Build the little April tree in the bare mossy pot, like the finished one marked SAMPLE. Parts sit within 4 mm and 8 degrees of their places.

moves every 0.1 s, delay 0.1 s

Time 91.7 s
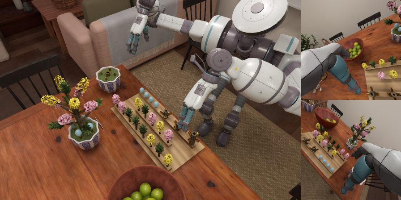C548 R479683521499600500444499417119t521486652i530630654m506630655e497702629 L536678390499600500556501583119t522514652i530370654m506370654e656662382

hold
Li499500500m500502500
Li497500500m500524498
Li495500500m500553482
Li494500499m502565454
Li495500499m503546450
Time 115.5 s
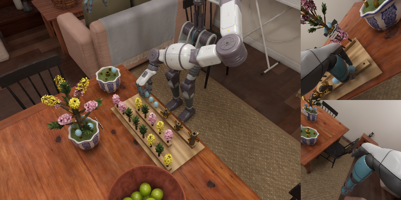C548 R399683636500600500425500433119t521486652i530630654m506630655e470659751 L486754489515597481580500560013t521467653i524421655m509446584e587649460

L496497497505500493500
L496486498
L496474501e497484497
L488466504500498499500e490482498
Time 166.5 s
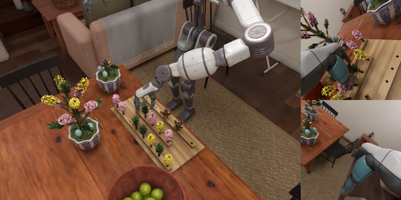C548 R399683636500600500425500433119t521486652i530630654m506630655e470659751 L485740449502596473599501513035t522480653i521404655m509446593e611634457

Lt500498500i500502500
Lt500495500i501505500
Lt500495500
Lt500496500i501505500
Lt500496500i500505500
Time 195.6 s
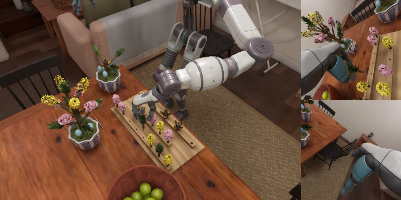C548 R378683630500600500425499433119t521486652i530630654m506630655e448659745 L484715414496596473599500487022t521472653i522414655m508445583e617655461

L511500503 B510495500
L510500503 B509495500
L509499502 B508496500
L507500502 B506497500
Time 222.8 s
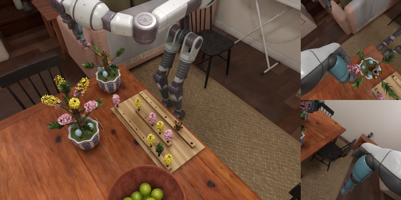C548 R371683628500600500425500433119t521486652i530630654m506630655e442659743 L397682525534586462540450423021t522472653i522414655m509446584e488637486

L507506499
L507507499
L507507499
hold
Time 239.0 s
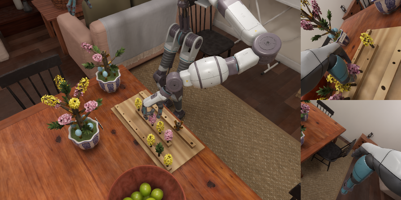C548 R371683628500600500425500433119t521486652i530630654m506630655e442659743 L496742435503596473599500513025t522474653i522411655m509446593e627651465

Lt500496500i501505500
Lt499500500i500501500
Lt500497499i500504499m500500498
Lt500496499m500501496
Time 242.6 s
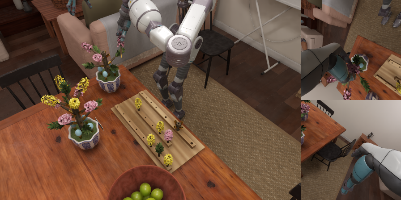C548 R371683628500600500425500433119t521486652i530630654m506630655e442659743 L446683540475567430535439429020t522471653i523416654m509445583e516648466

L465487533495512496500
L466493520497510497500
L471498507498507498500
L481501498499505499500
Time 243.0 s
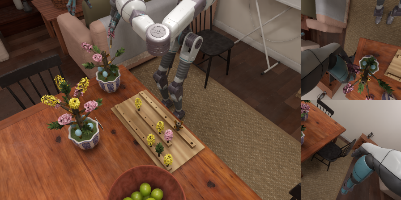C548 R371683628500600500425500433119t521486652i530630654m506630655e442659743 L431679551468564430519432429020t522471653i523416654m509445583e501643475

L489501496499503500500t501496500i500504500
L496501496
hold
hold
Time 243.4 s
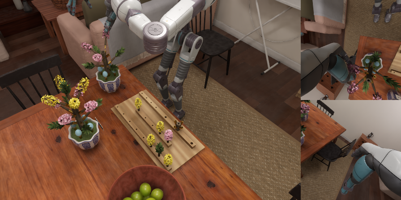C548 R372683628500600500425500433119t521486652i530630654m506630655e442659743 L426679550466564431516431429020t522471653i523416655m509445583e500643476

hold
L500503498499500500500
L500505496498500500500
L500506495
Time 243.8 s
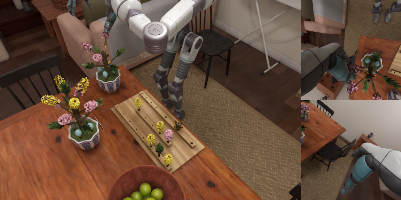C548 R371683628500600500425500433119t521486652i530630654m506630655e442659743 L426680550466563430516431430020t522471653i523416655m509445583e501643475

L499504496
L499504496
L499504496
L500505495
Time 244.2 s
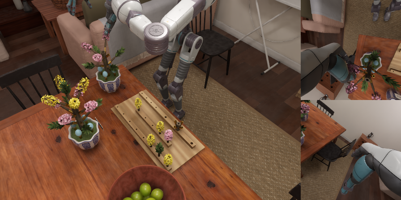C548 R371683628500600500425500433119t521486652i530630654m506630655e442659743 L426682548466562430516430430020t522471653i523416655m509445583e502644475

L499506493
L499507492
L499507493
L500504496
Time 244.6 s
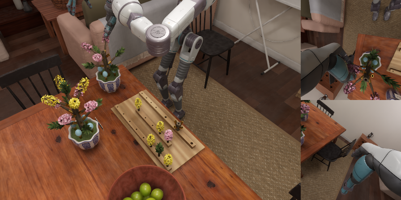C548 R371683628500600500425500433119t521486652i530630654m506630655e442659743 L426684545466562430516430430020t522471653i523416655m509445583e504645473

hold
L500500500
hold
hold
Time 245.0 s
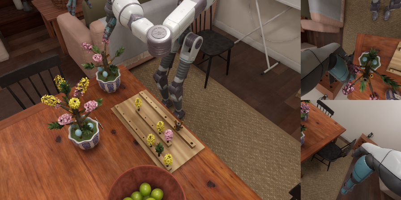C548 R371683628500600500425500433119t521486652i530630654m506630655e442659743 L426685544466562430516430430020t522471653i523416655m509445583e505645473

Lt500497499i500503499
Lt500499500i500501500
Lt500501500i500499500
hold
Lt500501500i500499500
Lt500501500i500499500
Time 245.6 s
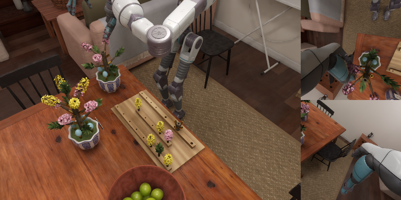C548 R371683628500600500425500433119t521486652i530630654m506630655e442659743 L426685544466562430516430430022t522472653i523414655m509445583e505645473

Lt500503500i499497500
Lt500506500i499493500m500500503
Lt500505500m500501506
Lt500502500m500500507
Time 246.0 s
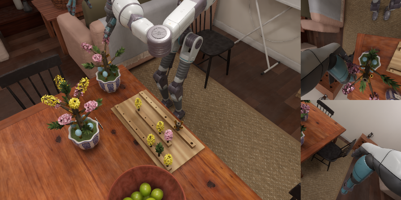C548 R371683628500600500425500433119t521486652i530630654m506630655e442659743 L426685544466562430516430430030t522477653i522408655m509446586e505646473

Lm500500506
Li500501500m500500503
L500499502i500500499m500500502
L502490510t500503500i500497500
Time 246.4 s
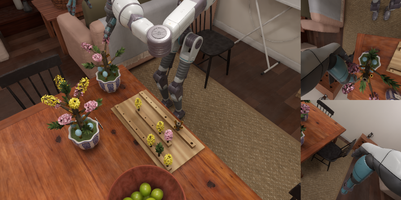C548 R371683628500600500425500433119t521486652i530630654m506630655e442659743 L426685544466562430516430430030t522477653i522407655m509446592e504645473

L508482516500499500500i500496500
L522482506502496501500
L535488489504493502500
L541497472505492503500t500501500
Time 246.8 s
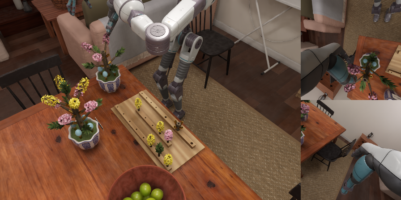C548 R371684628500600500425500433119t521486652i530630654m506630655e442659743 L434678547468564430521432429035t522480653i522404655m509446593e507644471

L541504462505491503500
L538509457505490503500
L535510458506490503500
L533511459506489503500e569506475
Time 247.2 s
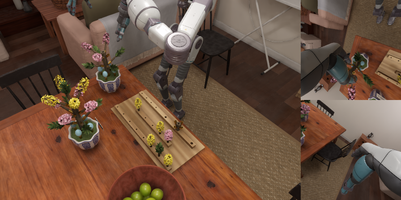C548 R372683628500600500426499433119t521486652i530630654m506630655e442659743 L451681530474568431534440428035t522480653i522403655m509446593e532649459

L532512458506489503500
L532513456506488503500
L532514455507488503500
L531513455507488504500
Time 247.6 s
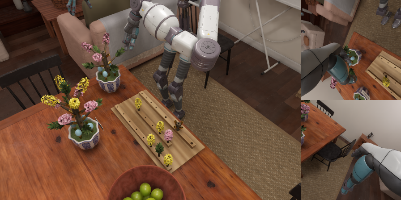C548 R371683628500600499425499433119t521486652i530630654m506630655e442659744 L466687512482573434549449430035t522480653i522403655m509446593e564651452

L530514456507488504500
L529514456507488504500
L529514455507488504500
L529515454507487505500
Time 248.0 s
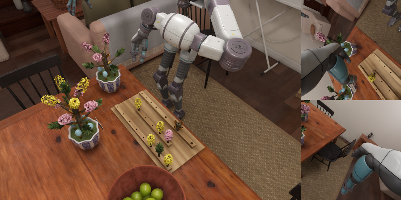C548 R371683628500600499425499433119t521486652i530630654m506630655e442659743 L479693493489579440564460435035t522480653i522403655m509446593e596648453

L528515454508487505500e566481513
L527515454508487504500e559478514
L527515454507488504500e553479516
L526517453507488505500e547480517
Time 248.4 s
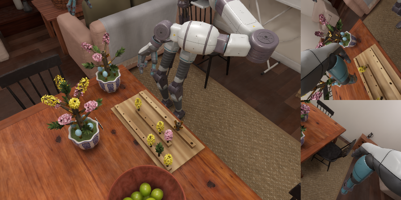C548 R372683628499600500425499433119t521486652i530630654m506630655e442659744 L491700474494585447578471444035t522480653i522403655m509446593e622640460

L526517453507488505500e541479516
L526516453507488504500
L525516453507488504500
L524518452506488504500
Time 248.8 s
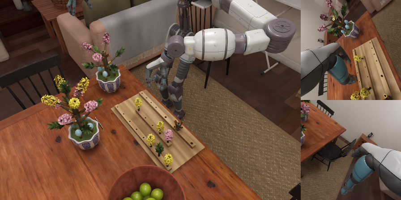C548 R372683628500600500425499433119t521486652i530630654m506630655e442659743 L503707454497590456588482457035t522480653i522403655m509446593e637632466

L524519452506488504500
L523519452506489504500
L521518451506490504500
L519520451505490504500
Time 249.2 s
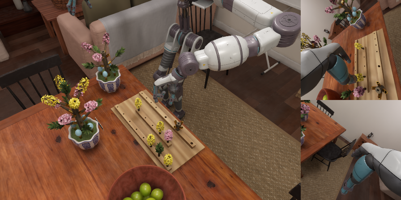C548 R372683628500600500425499433119t521486652i530630654m506630655e442659743 L513715434498593464595491471035t522480653i522403655m509446593e642629470

L517520451505490503500
L513522451505491503500
L507521453504492503500
L499518463502494502500
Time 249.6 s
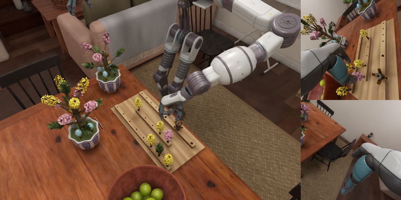C548 R372683628500600500425499433119t521486652i530630654m506630655e442659743 L519724414497596472599498483035t522480653i522403655m509446593e640632469

L493514475501496501500
L493508488
L497502497500499500500
hold
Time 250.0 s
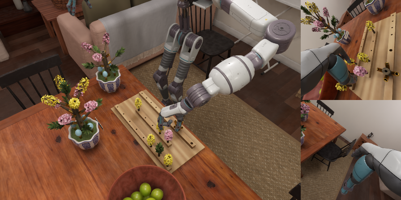C548 R371683628500600500425500433119t521486652i530630654m506630655e442659743 L517728407498596473599499487035t522480653i522403655m509446593e636636466

hold
hold
hold
L500511500
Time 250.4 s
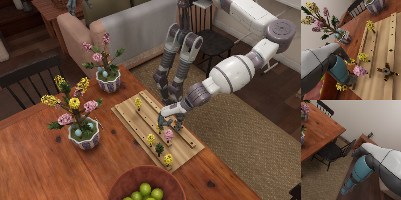C548 R372683628500600500425500433119t521486652i530630654m506630655e442659743 L517728407498596473599499487035t522480653i522403655m509446593e636636467

L501520500500500501500
L501526500
L500524499
L500521500
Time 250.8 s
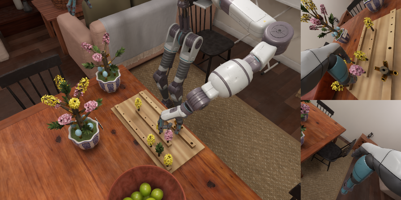C548 R372683628500600500425500433119t521486652i530630654m506630655e442659743 L518737407497596473599500487035t522480653i522403655m509446593e634640466

L500516500e495503498
L500509500
hold
hold
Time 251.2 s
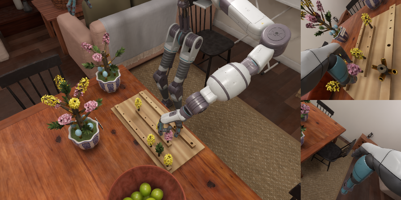C548 R371683628500600500425500433119t521486652i530630654m506630655e442659743 L518741407497596473599500487035t522480653i522403655m509446593e633641465

Lt500498500i500502500
Lt500495500i500506500
Lt500495500
Lt500495500i501506500
Lt500496500i501506500
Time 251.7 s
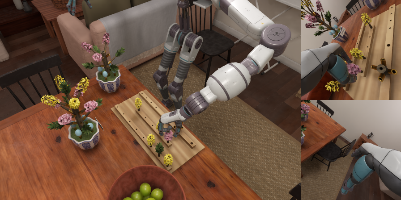C548 R371683628500600500425500433119t521486652i530630654m506630655e442659743 L518742407497596473599500487028t522476653i522409655m509446593e633641465

Lt500496500i501506500
Lt499496500i500506500
Lt500498499i500502499
Lt500496499i500505499m500500497
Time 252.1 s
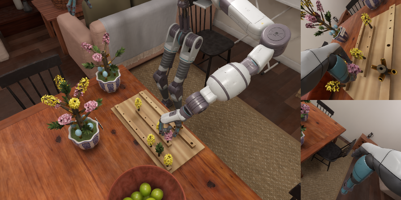C548 R371683628500600500425500433119t521486652i530630654m506630655e442659743 L518741407497596473599500487023t521473654i522414655m509446593e633641465

Lm500501496
Lt501495499m500500496
Li501505499m500500496
Lm500500496
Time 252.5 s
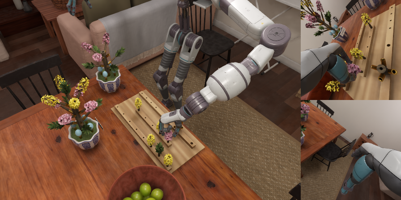C548 R371683628500600500425500433119t521486652i530630654m506630655e442659743 L518741407497596473599500487021t522472653i522415655m509446588e633641465

Lm500500496
hold
L500498500
L500488501
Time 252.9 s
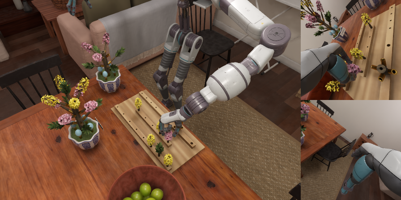C548 R371683628500600500425500433119t521486652i530630654m506630655e442659743 L518741407497596473599500487021t522472653i523415655m509446584e633641465

L500476501500501500500
L500464502499504502500
L499457505498507503500
L496451511497510505500
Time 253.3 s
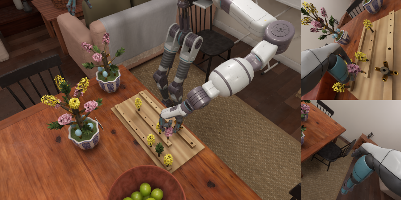C548 R371683628500600500425500433119t521486652i530630654m506630655e442659743 L517728408493596471598502482021t522472653i523416655m509446584e637635467

L493450517496512506500
L490453523496513506500
L487456528496514507500
L485461533496515507500
